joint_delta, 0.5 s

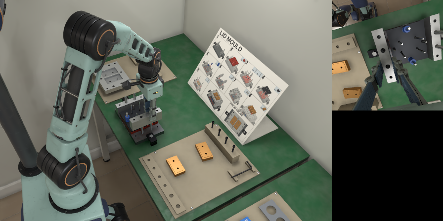R joints -30 21 12 117 -6 42 35, 356 270 111, 0 0 -100, -17 99 0, 23. Torso joints 335. Base. Camera 115 -566 1059, 23 64 -73, 94 -33 1

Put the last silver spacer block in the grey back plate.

R498511498505497485502486 B500500500
